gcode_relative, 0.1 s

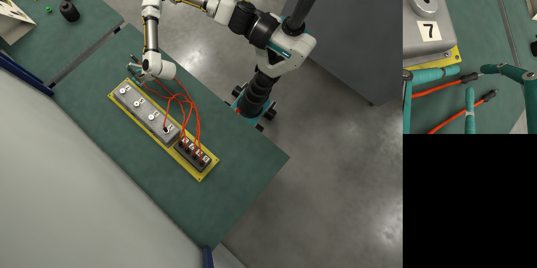R 455 -568 60, 18 -74 -64, -77 -52 38, 39, tips 0 -26 199, 22 13 200, -22 13 199. Camera 717 91 1141, -19 -15 -97, -61 79 0

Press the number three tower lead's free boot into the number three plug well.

G4 P0
